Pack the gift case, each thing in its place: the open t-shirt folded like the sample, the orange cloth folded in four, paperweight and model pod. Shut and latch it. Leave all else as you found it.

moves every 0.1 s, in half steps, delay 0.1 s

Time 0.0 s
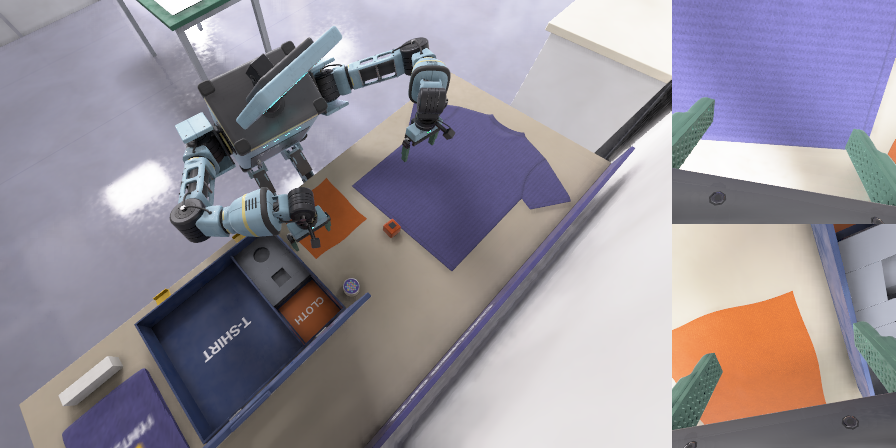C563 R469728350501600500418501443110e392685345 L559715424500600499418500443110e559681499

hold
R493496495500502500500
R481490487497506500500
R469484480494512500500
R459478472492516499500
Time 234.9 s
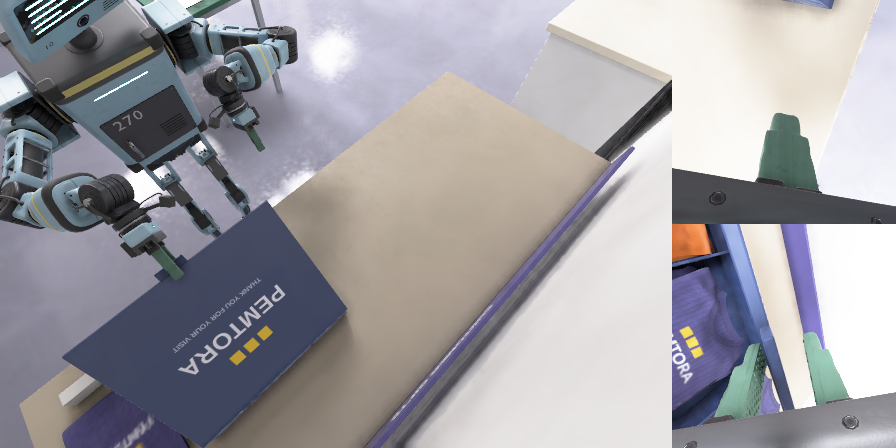C563 R405662300553562442542422454032e303652340 L431690408534586462442550564000e447662496

R479530524 L482534489496500495500
R476536527501500502500 L481536487493500495500
R476538527 L481536487493500495500
R476540527 L481536487495500494500
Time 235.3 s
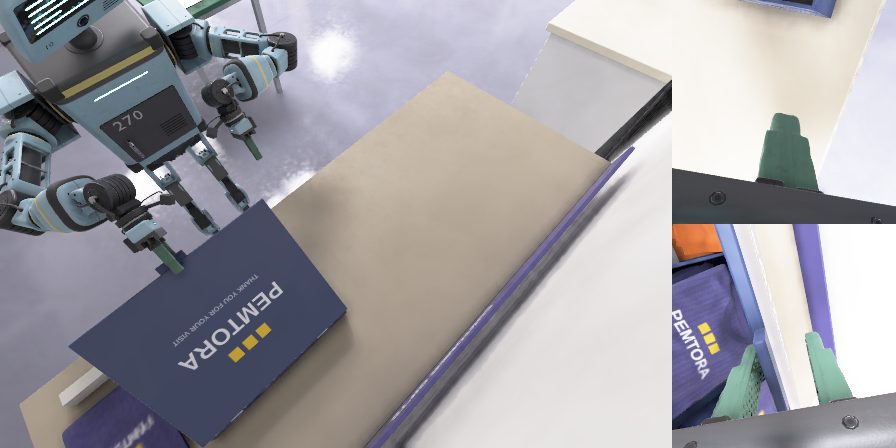C563 R400669306552563442542422454035e297657338 L427697406537583459444555562000e446667493

R476542527 L480536486495500494500
R477544525500500500503 L480534486493500495500
R477546525 L480534486495500497500
R479548524 L480534486496500495500
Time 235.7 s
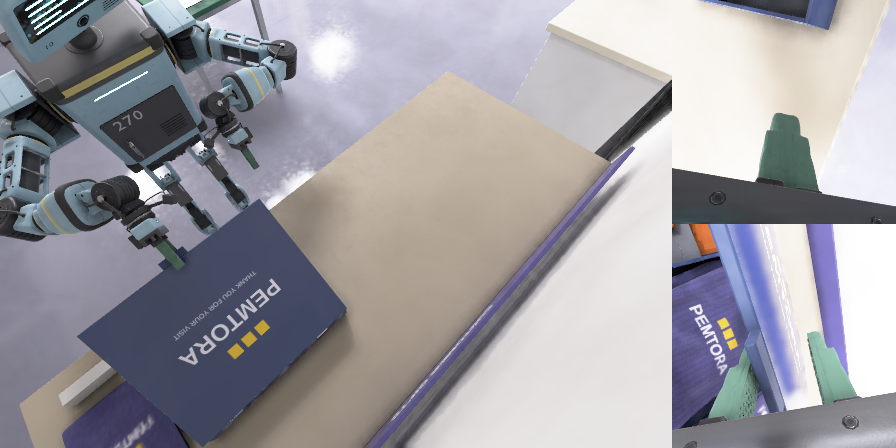C563 R395679312552563442542422454039e291663336 L423705402540580456446560559000e444672490

R479548524 L480534486496500495500
R480548523e476520497 L478534484495500497500
R482550521 L478534484495500497500
R482552521501500502500 L477534486496500495500e489518478
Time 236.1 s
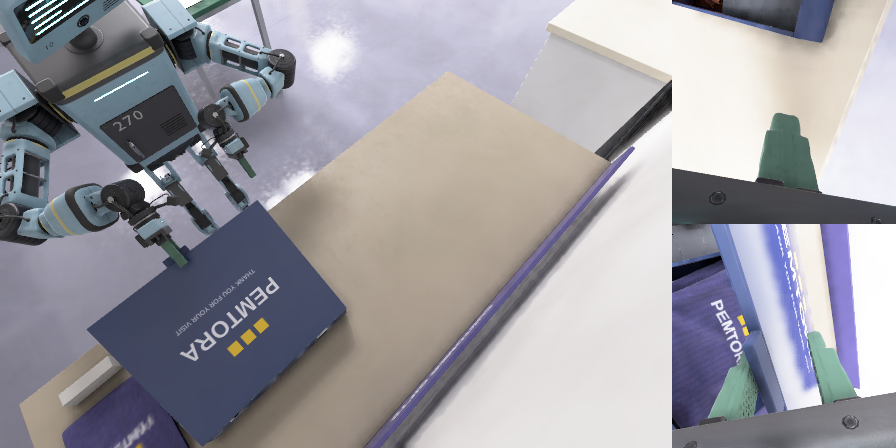C563 R390689317552563442542422454039e286668336 L418713399543577453448563557000e442678485

R483554520 L477532486496500495500
R485552519502500499503 L478532484495500497500
R485554519 L477534483495500497500
R485550519501500502500 L477532483496500495500
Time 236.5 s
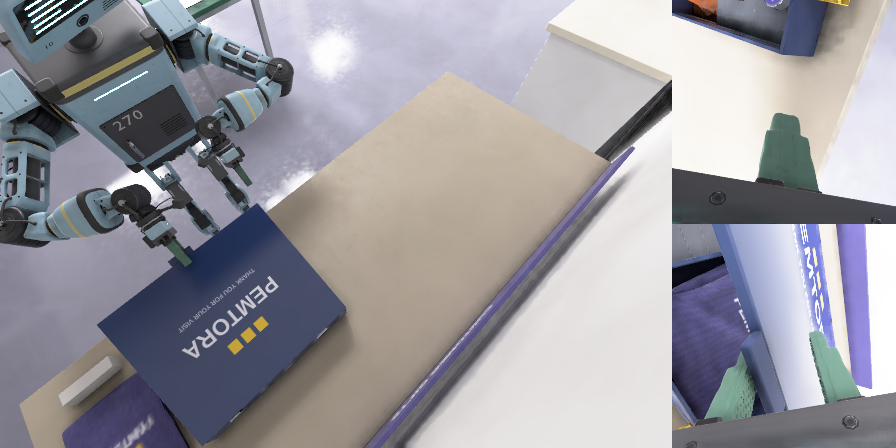C563 R386701321552563443542423453042e282674337 L413720395545574450450567555000e439682481

R485550519 L476532484496500495500
R485552516 L476532484495500497500
R485552516 L476532484495500497500
R486550515500500500503 L476530481496500495500
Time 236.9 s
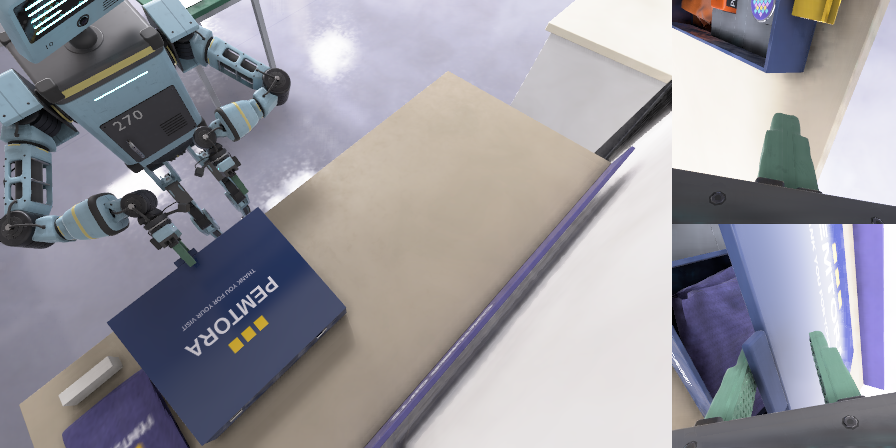C563 R383713325552564443543423453042e279680338 L408727392547571448452570552000e435688476

R489546512 L477530483496500495500
R492540509 L478524484
R494536508 L480522486497500497500
R494532508 L484520488497500497500
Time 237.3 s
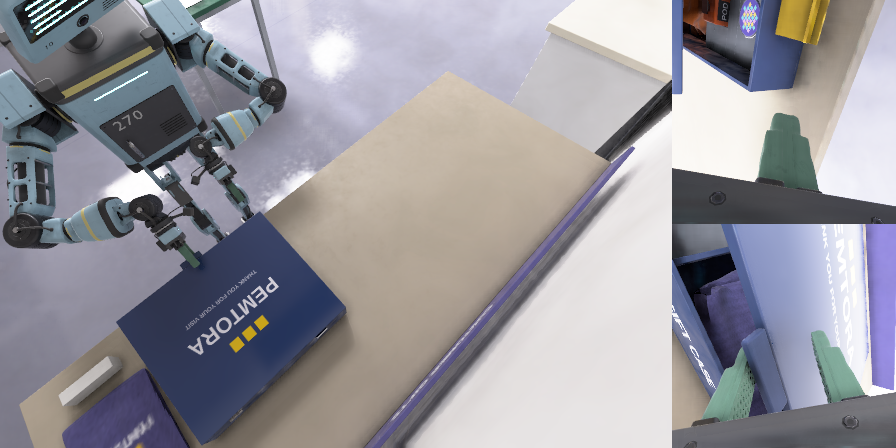C563 R381722327552564443543423453045e278685340 L403733388549569447454573551000e431692471

R494526505e496504501 L486516491496500498500e491506487
R497518503 L489512494
R498508501 L493506495
hold
